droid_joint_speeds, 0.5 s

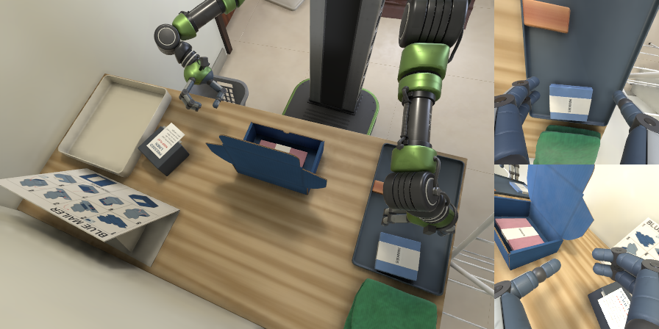R joints 29 -4 92 53 -102 -27, 515 -222 172, 76 58 -31, 64 -55 54, 42, tips 0 -30 129, 12 28 130, -12 29 130. L joints 12 28 54 -40 -81 -88, 603 405 82, 0 0 -100, -14 99 0, 110, tips 0 64 145, 12 -62 147, -12 -63 146. Torso joints 761. Base. Camera 855 230 884, -28 -33 -90, -43 88 -19

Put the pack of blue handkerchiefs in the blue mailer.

[0.01, -0.01, 0.02, 0.00, -0.01, 0.00, 0.67, 0.000, 0.000, 0.000, 0.000, 0.000, 0.000, 0.000, 0.000, 0.000, 0.00, -0.02, 0.04, 0.00, -0.01, -0.01, 0.13, 0.000, 0.000, 0.000, 0.000, 0.000, 0.000, 0.000, 0.000, 0.000, 0.000, 0.129, 0.000, -0.004]
